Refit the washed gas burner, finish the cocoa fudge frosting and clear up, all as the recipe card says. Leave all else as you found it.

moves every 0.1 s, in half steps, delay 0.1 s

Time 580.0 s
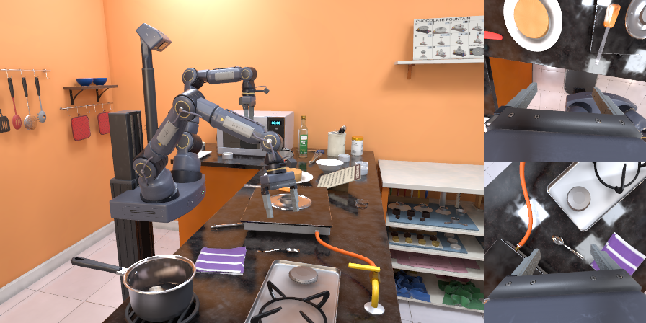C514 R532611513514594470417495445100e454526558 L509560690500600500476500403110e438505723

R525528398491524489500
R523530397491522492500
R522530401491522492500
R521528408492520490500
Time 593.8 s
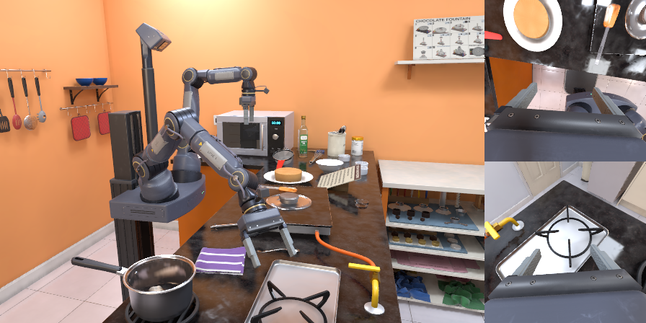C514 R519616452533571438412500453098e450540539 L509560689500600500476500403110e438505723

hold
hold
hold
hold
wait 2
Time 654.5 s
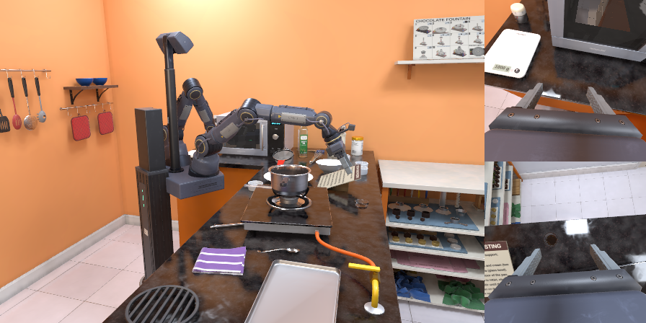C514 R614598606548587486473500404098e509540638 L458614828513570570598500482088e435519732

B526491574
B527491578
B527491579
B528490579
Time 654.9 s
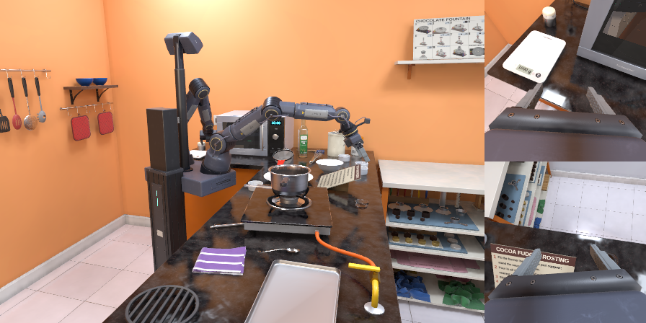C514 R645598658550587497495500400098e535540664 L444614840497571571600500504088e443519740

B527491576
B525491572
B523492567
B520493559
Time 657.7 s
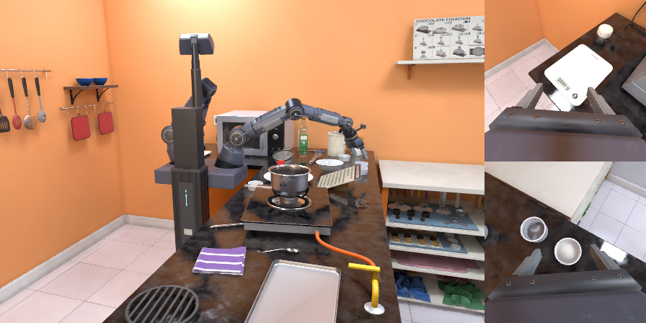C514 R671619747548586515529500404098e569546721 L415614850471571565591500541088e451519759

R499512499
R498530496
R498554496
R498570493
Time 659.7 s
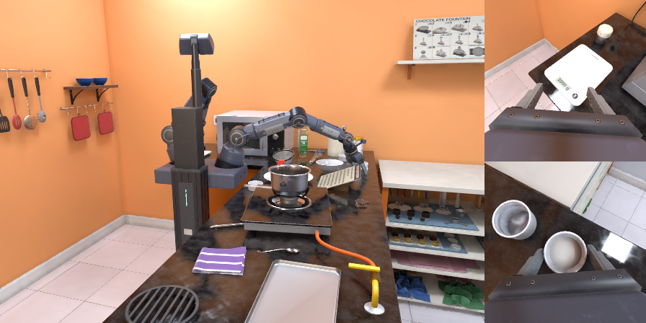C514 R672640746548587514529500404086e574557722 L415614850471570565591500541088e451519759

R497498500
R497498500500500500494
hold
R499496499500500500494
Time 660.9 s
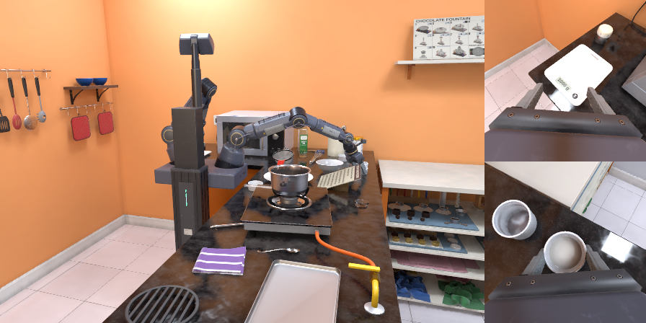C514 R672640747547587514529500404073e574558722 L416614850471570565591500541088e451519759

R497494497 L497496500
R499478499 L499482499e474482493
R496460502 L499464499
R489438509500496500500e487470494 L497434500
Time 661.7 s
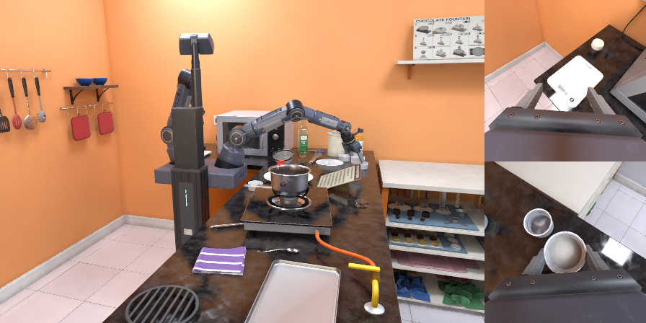C514 R667623753546587519538500408073e570548721 L415593850471571565591500541088e427506751

R443434572500466500500 L497406500
R441432576500466500500 L497430500
R440432578501466501500 L499452499
R440432578501466501500 L499476499
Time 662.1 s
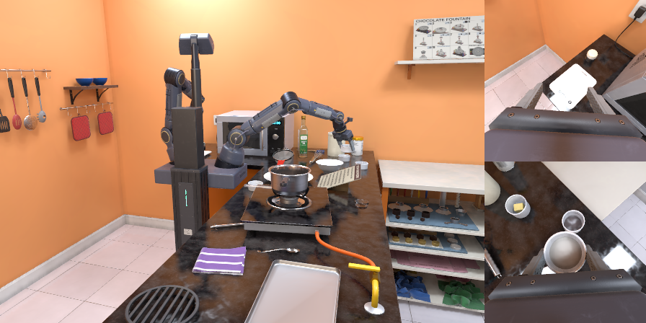C514 R655609769540587529559499420073e564538721 L415576850471571564591500541088e410503745

R440434575500464500500
R440434572501466499500 L497500500
R437436570500466500500
R433434571501466501500e486484506
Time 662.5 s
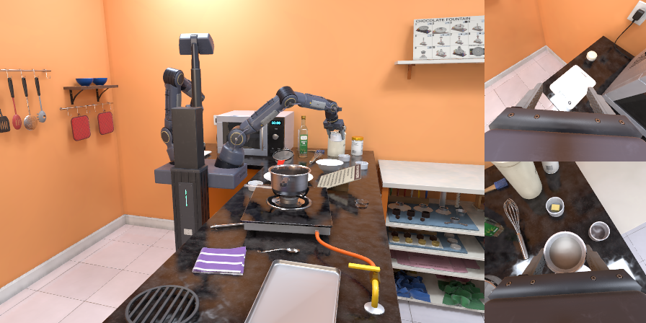C514 R643596785531587539578500437073e559531723 L415574850471571564591500541088e409504744

R433438568501466501500
R430438566500466500500
R427438566500466500500
R421438566500466500500
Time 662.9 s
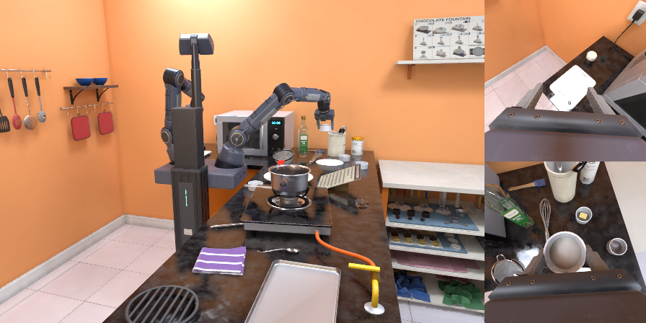C514 R629583800520587545591500459073e555527725 L416574850471570565591500541088e409504744

R422442562501466501500
R421440563501464501500
R419444562500466500500
R418446563501466499500
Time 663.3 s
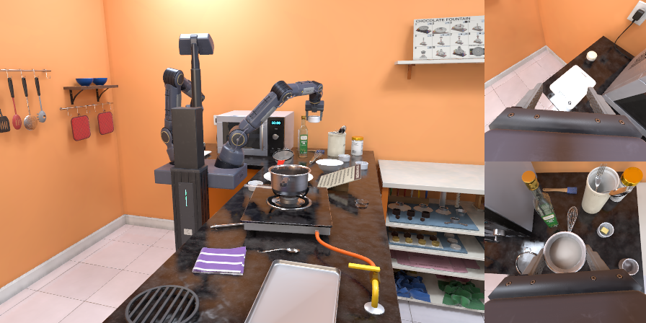C514 R613571814508587549599501483073e553524729 L415574850471571565591500541088e409504744

R417450562500466500500e505502524
R415452561501466501500e508506526
R414458559501466501500e506506532
R410462561500466500500e506506538
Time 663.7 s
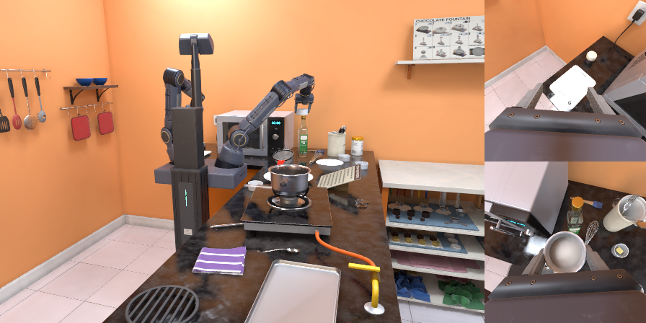C514 R595561827495587550600501508073e553523734 L416574850471571565591500541088e409504744

R407466561500466500500
R408470560500466500500
R405474560501466501500
R402478557503466500500
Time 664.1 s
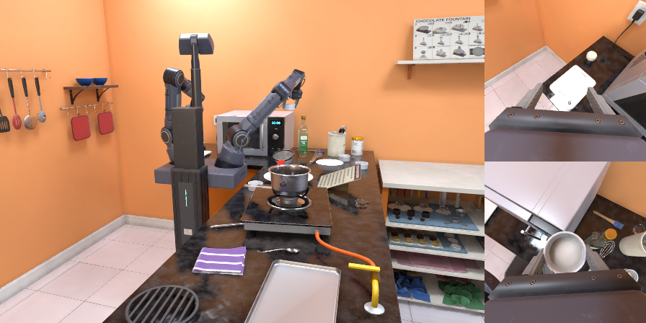C514 R576555841483587546594501533073e554525743 L416574850471571565591500541088e409504744

R401484556501466499500
R401488553500466500500
R399494554500466500500e498520568
R402498552501466501500
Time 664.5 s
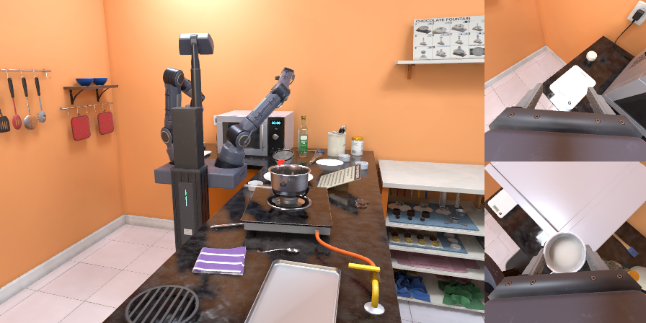C514 R556552853472587541583501556073e554527756 L415574850471571565591500541088e409504743

R399500549501466501500
R400502547500468500500
R407502543500470500500
R429502533501476501500
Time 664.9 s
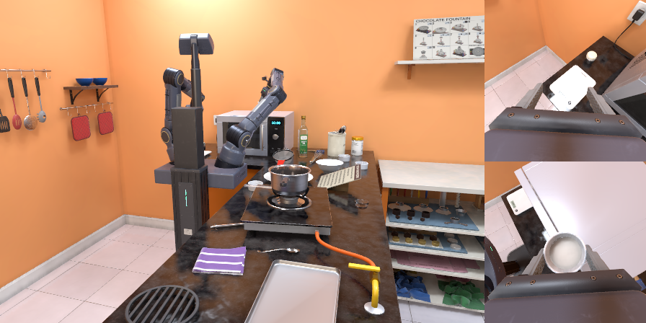C514 R535553864463587533567501574073e551531770 L415574850471571565591500541088e409504743

R456500519503486500500
R481498507501494499500
R493498499500498500500
hold
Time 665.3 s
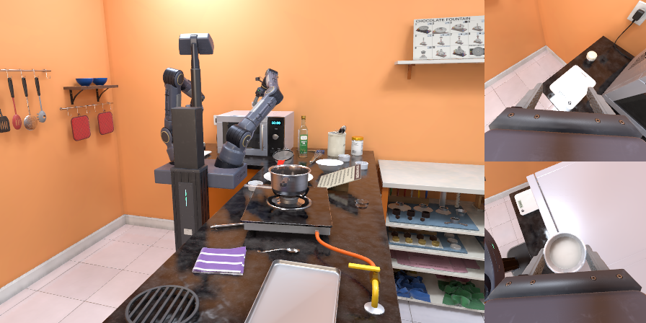C514 R527553868460587529559500580073e547532778 L415574850471571565591500541088e409504743

R499498499
B499501499
B496510496
B490524489
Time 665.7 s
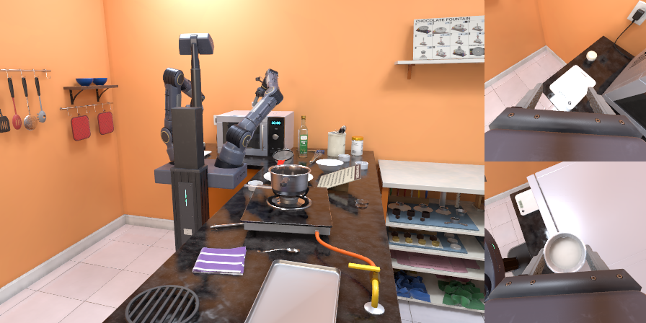C514 R527553868459586529559501580073e547532778 L415574850471571565591500541088e409504743

B484538482
B481544479
B481544480
B484536483
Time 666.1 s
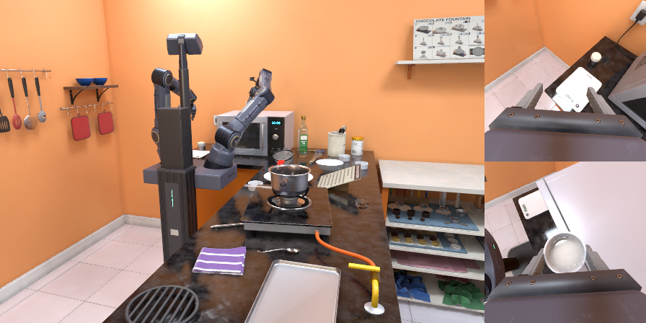C514 R515553861461587532564500577073e534532772 L403574850474571566593500536088e393504743

B490523489
hold
B499499495
B499496488
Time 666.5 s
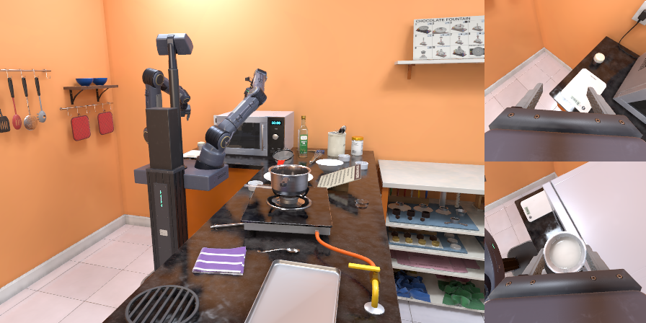C514 R509553858462587533566500575073e523533767 L397574850476571567594500534088e382504744

B496496479
B495495472
B493494466
B492493459
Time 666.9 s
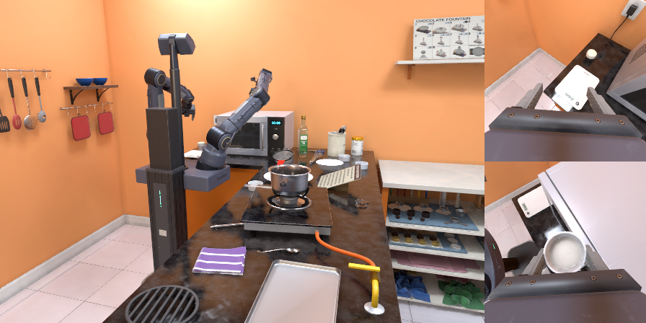C514 R519553849464587535571500571073e526532759 L407574848481571568596500527088e384504744

B491491452
B490490445
B489489439
B488488435
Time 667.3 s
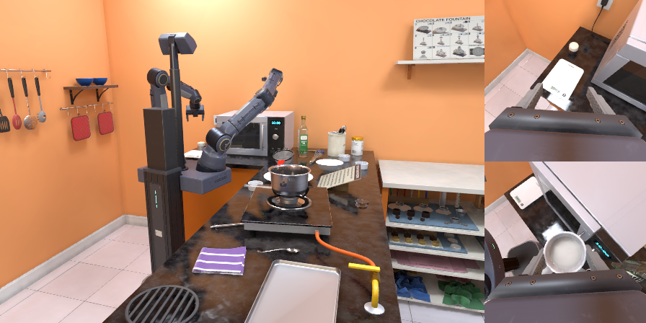C514 R537553828470586540580501560073e530532739 L426574843491571570599500513088e388504743

B486487430
B485487426
B485487424
B485486420
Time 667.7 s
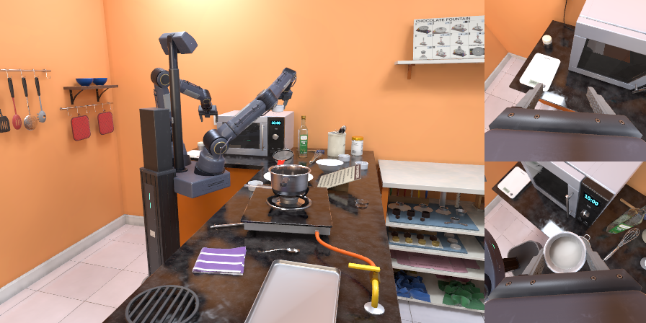C514 R557553792479586546591501541073e531532708 L451574831506571571600500491088e392504741

B485486418
B484485415
B483485416
B483485415
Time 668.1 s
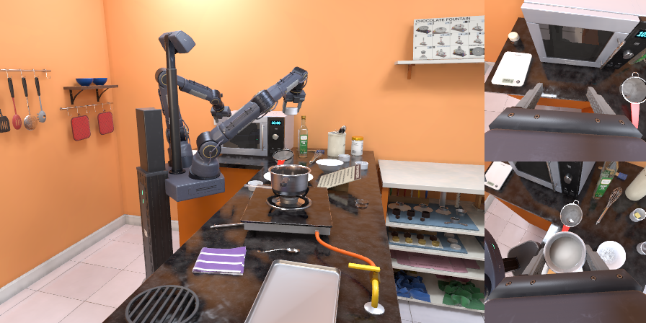C514 R570553747491586549598501518073e525532673 L477574811523571567595500467088e398504738

B483485413
B484485415
B485486419
B485486419
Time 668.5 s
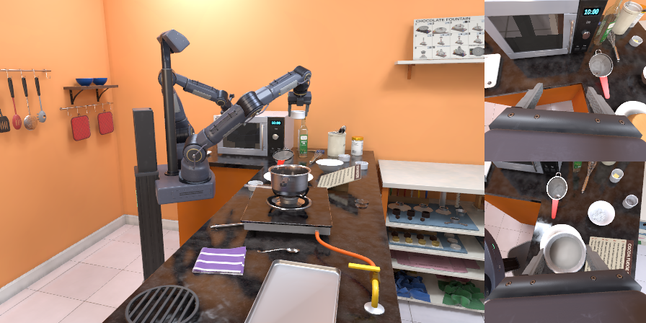C514 R571553700503586550600501493073e509532638 L497574784539571559583500445088e402504734

B485487422
B485487426
B487488432
B488488435
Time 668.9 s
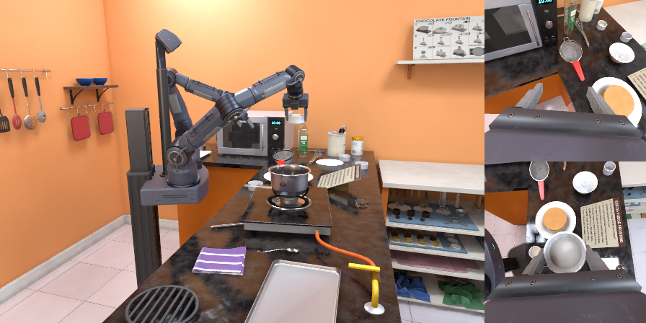C514 R562553657515586548595501470073e487532612 L508574757551571549569500427088e405504729

B489489441
B489490445
B491492452
B493493460
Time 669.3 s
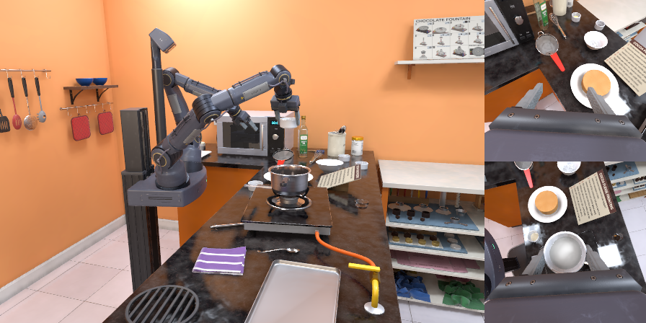C514 R548553627523586545589501454073e465532594 L513574734559570539555500417088e407504724

B494493466
B495495473
B496496480
B498498488
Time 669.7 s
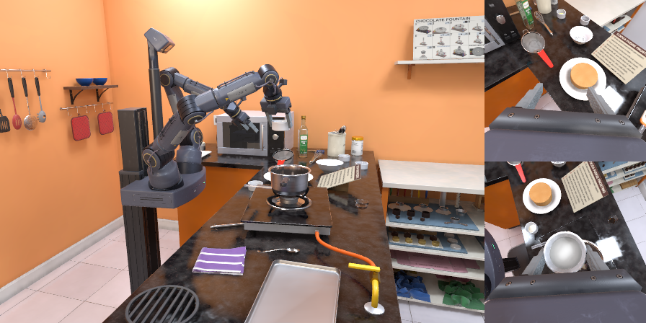C514 R539553612527586543584501446073e452532586 L514574722562570534547500412088e407504722

B500499494
B508496495
B522489490
B536481483
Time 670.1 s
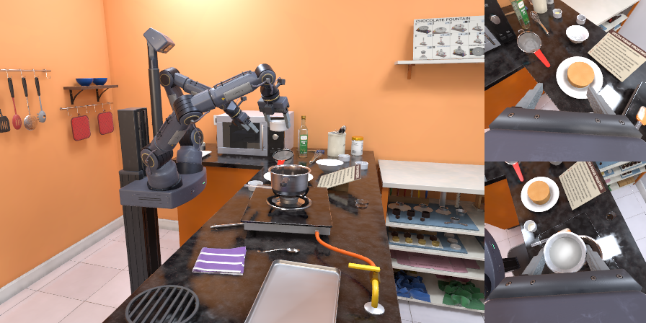C514 R538553608528587542583500444073e450533584 L516574719563570532545500411088e408504721

B543478479
B544477478
B537481481
B523488488
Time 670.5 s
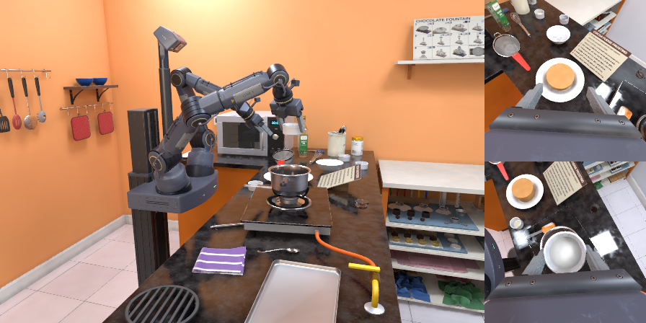C514 R549554585530586540579501439073e458533569 L534574697565571528539501408088e425504708

hold
hold
hold
hold
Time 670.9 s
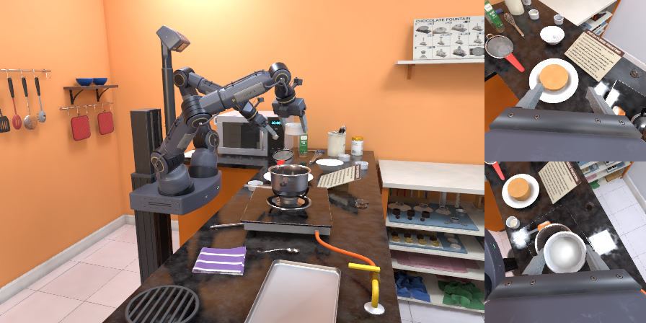C514 R549552582531586540579500438073e459532563 L536574693566570527538500408088e429504703

hold
hold
hold
R495512506
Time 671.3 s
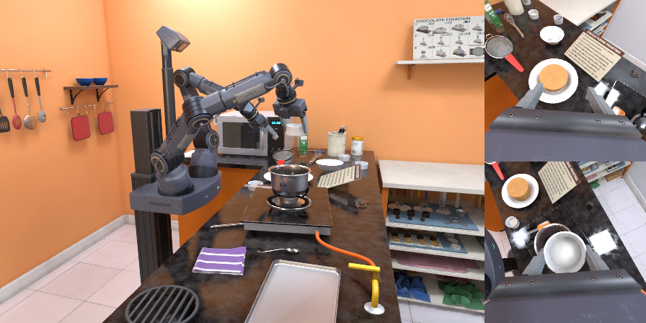C514 R550553581531586540579501438073e460532563 L536574693565571527538500408088e430504703

R495534506
R493564505
R492586506
R492596506
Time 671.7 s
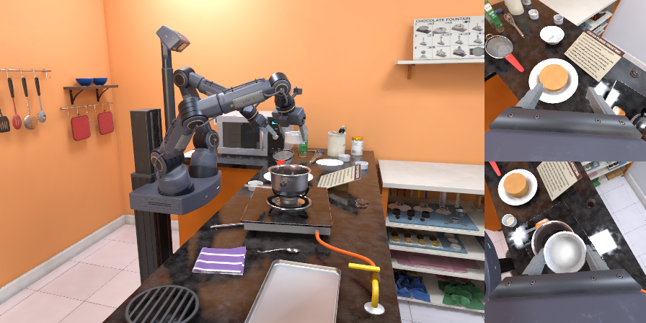C514 R550564582531587540578500438073e457533560 L536574693565571527538500408088e430504703

R493592505499498499500
R493574505e490522478
R496548504
R497520503
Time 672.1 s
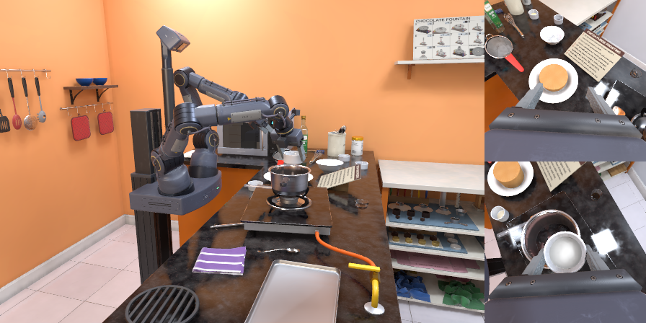C514 R549581582531587539579500439073e453537555 L536574693565571527538500408088e430504703

hold
hold
hold
hold
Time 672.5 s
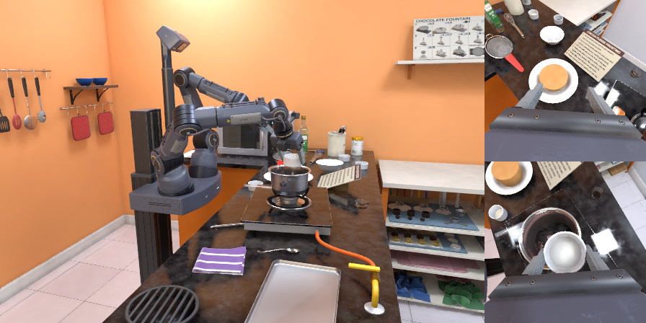C514 R549583582531587539579500439073e452538554 L536574693565571527538500408088e430504703

R499500501494500500500
R499502501487500499500
R499504501476500497500
R499504501467500497500
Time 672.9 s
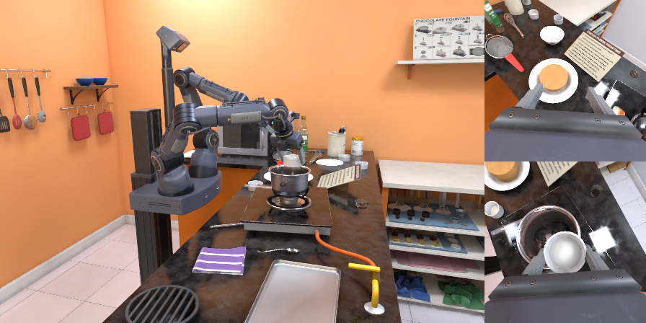C514 R549584582531589534579496439073e453537555 L536574693565571527538500408088e430504703

R497504500462500498500
R499502499462500498500
R500500500462500498500
R499496501462500498500
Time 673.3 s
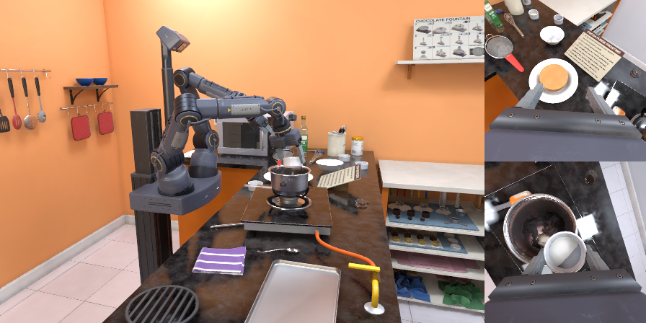C514 R549585582533594509579478442073e452530561 L536574693565571527538500408088e430504703

R497494503460500496500
R497492503462500495500
R499490504463500496500
R499490507464500497500e517488526
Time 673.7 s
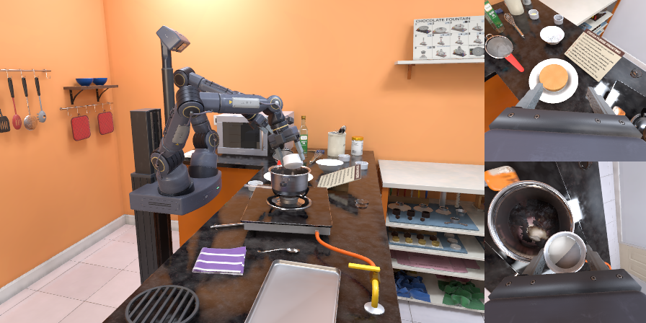C514 R549584582535592482578461451073e454524568 L536574693565571527538500408088e430504703

R499492507462500498500
R497494506464500497500
R496492507467500497500
R496490507467500497500
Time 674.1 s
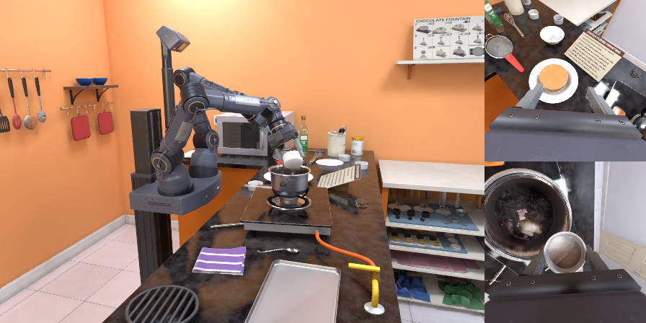C514 R549583583537583459577448464073e457521574 L536574693565571527538500408088e430504703

R498490509467500497500
R498492509470500497500
R498492509470500497500
R498492509469502499500
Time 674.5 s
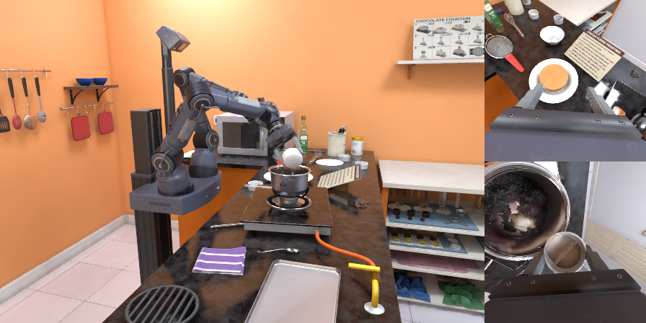C514 R549581584538571441576439477073e461520580 L536574693565571527538500408088e430504703

R498494509469502499500
R496494510470500497500
R496494510470500497500
R496494510467500497500e529510524
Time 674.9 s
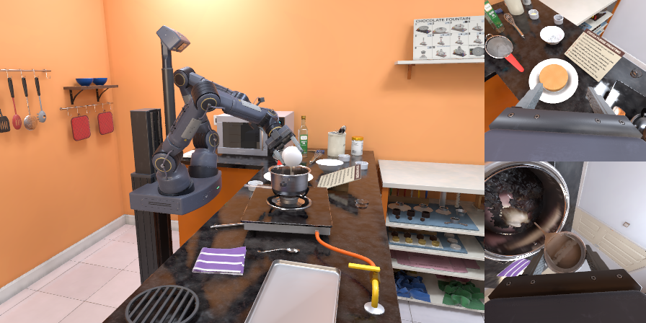C514 R548580586539555426575435491073e466520586 L536574693565571527538500408088e430504703

R498494511469500499500
R498494511470500497500
R498492511470500497500
R498492511470500497500
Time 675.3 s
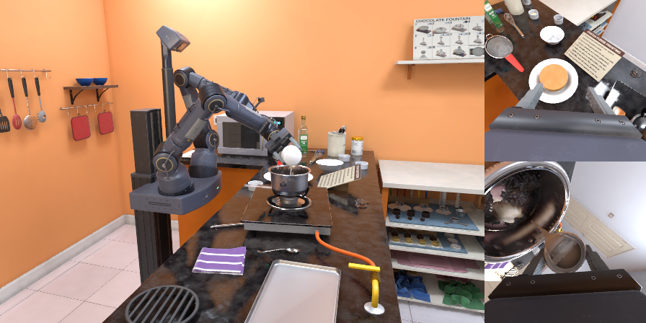C514 R548579588540536416574433506073e472522591 L536574693565571527538500408088e430504703

R498494511470500497500
R496494513467500497500
R496492513467500497500
R498492511470500497500e518506546
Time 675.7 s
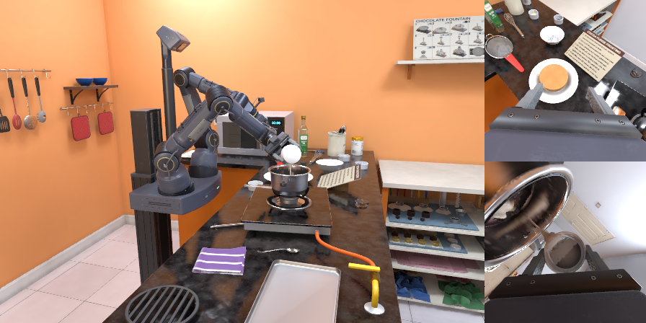C514 R548578591540515410573435522073e477525598 L536574693565571527538500408088e430504703

R496492510470500497500e513502555
R496490513470500497500e513504557
R496492510477500498500e511506545
R496494507483500498500e509504532
